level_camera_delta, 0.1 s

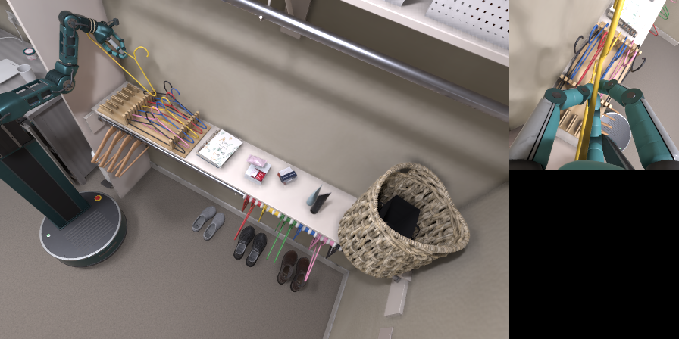R -511 931 1215, 62 78 -9, -35 17 -92, 3, tips 0 -5 151, 10 6 155, -11 6 154. Base. Camera 2320, 11 83 54, 99 -14 0

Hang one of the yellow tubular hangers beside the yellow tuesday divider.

R501501500500500500498t500501498i499499499m500500499 B500500500
